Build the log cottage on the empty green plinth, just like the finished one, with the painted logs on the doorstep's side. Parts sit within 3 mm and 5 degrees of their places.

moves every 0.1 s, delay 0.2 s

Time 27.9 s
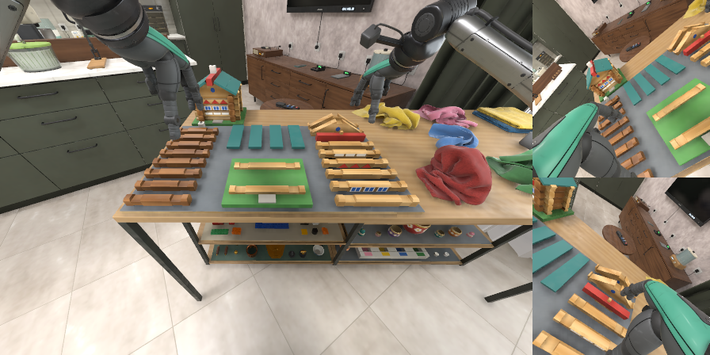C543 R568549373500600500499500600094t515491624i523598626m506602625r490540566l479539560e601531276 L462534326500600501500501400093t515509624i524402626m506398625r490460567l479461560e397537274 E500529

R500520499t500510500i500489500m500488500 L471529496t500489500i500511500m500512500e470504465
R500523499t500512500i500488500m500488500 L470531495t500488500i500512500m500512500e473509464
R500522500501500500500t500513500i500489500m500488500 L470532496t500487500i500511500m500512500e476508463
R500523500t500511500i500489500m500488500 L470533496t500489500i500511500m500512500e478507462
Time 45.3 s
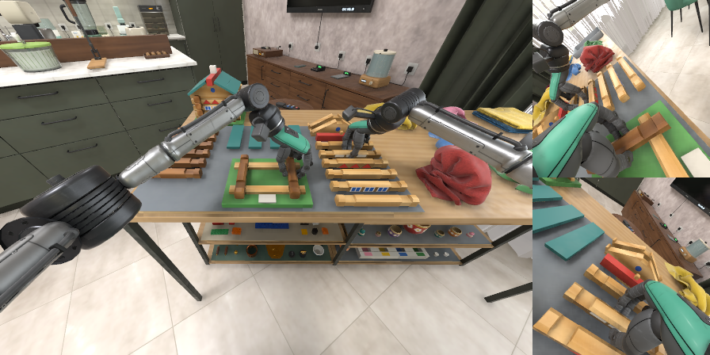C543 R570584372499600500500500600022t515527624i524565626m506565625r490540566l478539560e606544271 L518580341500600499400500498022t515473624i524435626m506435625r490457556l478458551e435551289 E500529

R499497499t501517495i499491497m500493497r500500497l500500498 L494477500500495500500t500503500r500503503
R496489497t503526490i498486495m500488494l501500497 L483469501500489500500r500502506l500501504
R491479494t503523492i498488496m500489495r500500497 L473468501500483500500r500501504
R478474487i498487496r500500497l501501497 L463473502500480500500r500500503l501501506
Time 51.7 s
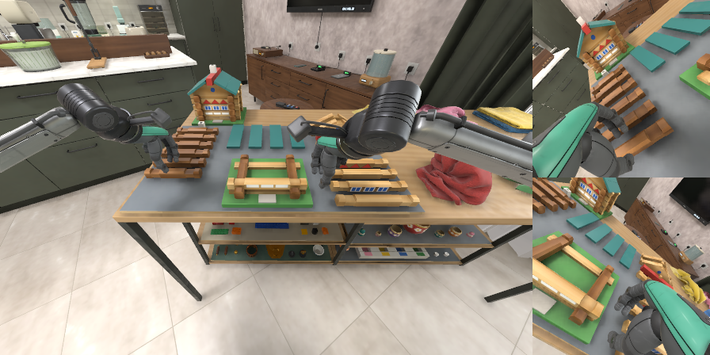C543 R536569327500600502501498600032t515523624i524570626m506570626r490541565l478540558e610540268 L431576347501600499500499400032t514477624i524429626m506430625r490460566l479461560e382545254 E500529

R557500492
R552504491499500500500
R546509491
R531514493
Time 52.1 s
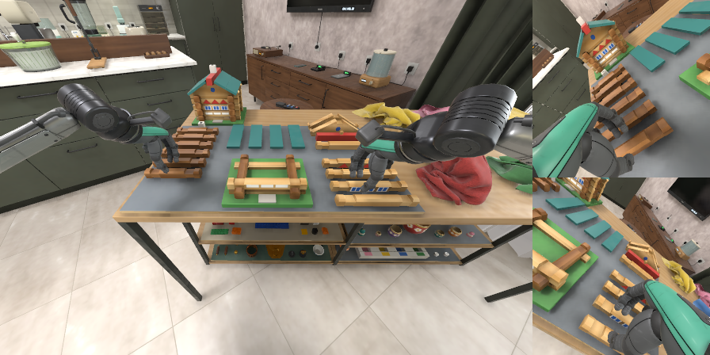C543 R561570323500600501501499600032t515523624i524570626m506570626r490540566l479540559e625536242 L431576347501600499500499400032t514477624i524429626m506430625r490460566l479461560e382545254 E500529

R517517496
R506512499
hold
R500500500
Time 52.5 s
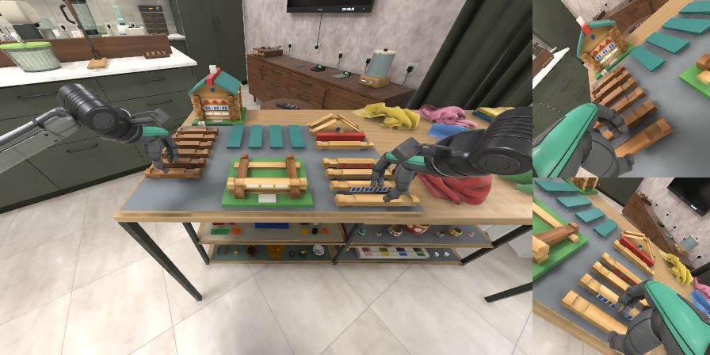C543 R570576322500600500501500600032t515523624i524570626m506570626r490540566l479540559e627534233 L431576347501600499500499400032t514477624i524429626m506430625r490460566l479461560e382545254 E500529

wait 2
R500507500
R500514500
R500518500
R500514500
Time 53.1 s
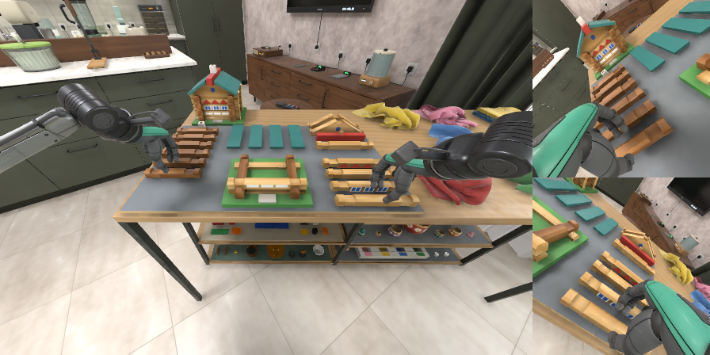C543 R570578322500600500501500600032t515523624i524570626m506570626r490540566l479540559e627535233 L431576347501600499500499400032t514477624i524429626m506430625r490460566l479461560e382545254 E500529

R500508500
hold
hold
R500500499
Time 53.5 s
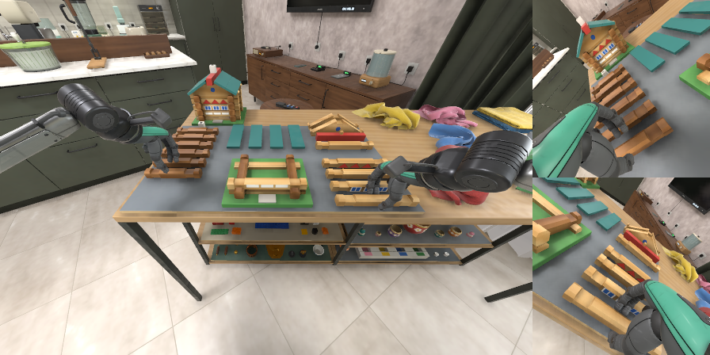C543 R570583322500600500501500600032t515523624i524570626m506570626r490540566l479540559e627535233 L431576347501600499500499400032t514477624i524429626m506430625r490460566l479461560e382545254 E500529

hold
Rt500505500i500493500m500495500
R500501500
Ri500493500m500494500
R500501500t500504500i500496499m500495500
Rt500499500m500499500
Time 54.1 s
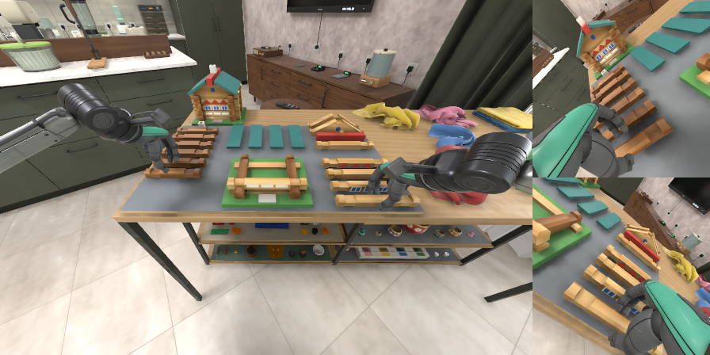C543 R570583322500600500501500600024t515527624i524565626m506566626r490540566l479540559e627535233 L431576347501600499500499400032t514477624i524429626m506430625r490460566l479461560e382545254 E500529

Rt501511497i499493498m500495498r500500499
Rt502522493i498488497m500491496r500500497l500500497
R500499500t502526491i498487496m500489495
R499492500t502523493r500500497
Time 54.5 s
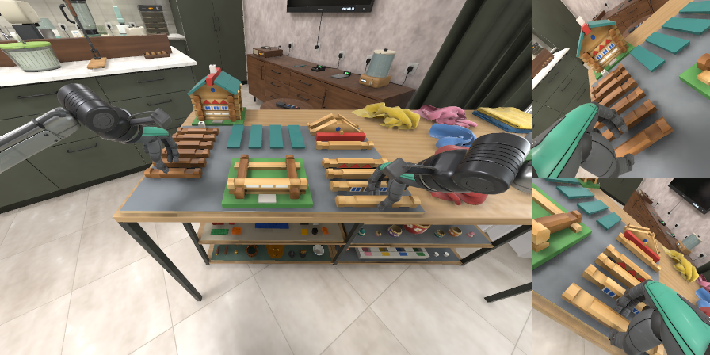C543 R570583322500600500501500600021t515527624i524563626m506564626r490540566l479540559e627535233 L431576347501600499500499400032t514477624i524429626m506430625r490460566l479461560e382545254 E500529

R498482501t502521494r500500497l501501498
R492471504t502519494i498488496m499490496r500500497l501501498
R482463509t502517495i498489497m499492497r500500497l501501498
R470463515t502515496i498491497m499493497r500500497l500500498e488502541
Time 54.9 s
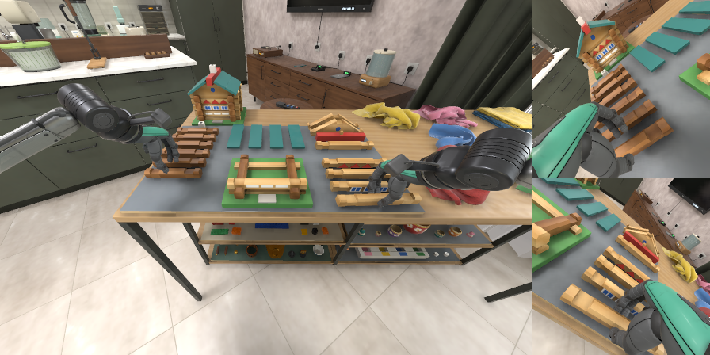C543 R570579322500600500501500600019t515529624i524562626m507563625r490540561l479540555e627535234 L431576347501600499500499400032t514477624i524429626m506430625r490460566l479461560e382545254 E500529

R460470519t502513496l500500498e481502552
R453479523t502512497i499492498m500494498r500501498l500500498
R449488524t502511497m500495498
R448493524t502512497r499501499l500501499
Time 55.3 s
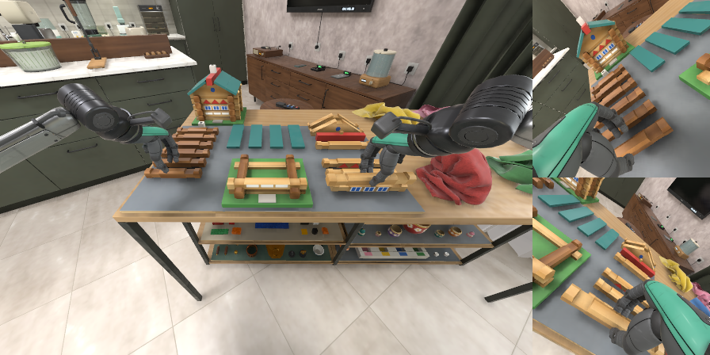C543 R559567327500600500501500600019t515529624i523563626m506563625r491540559l479541553e623536247 L431576347501600499500499400032t514477624i524429626m506430625r490460566l479461560e382545254 E500529

R447497524r499501499
R447500524e459500543
R447502525t501511497r500501499e457498538
R447502525r500502499l500500499
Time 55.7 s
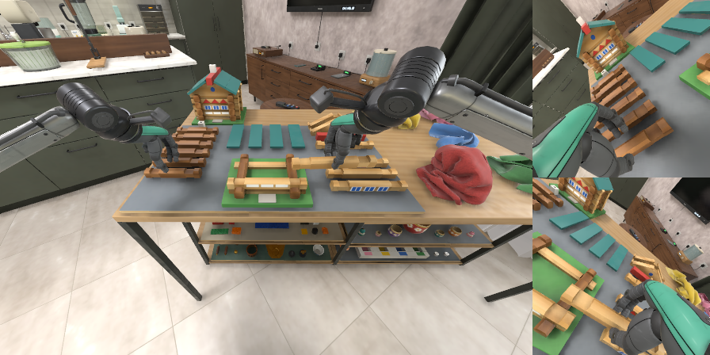C543 R535563338500600499501501600020t515528624i524563626m507563625r490541557l478541552e604538273 L431575346501600499500499400032t514477624i524429626m506430625r490460566l479461560e382545254 E500529

R447502525t501510498i499493498
R450505523
R453509522
R463514517
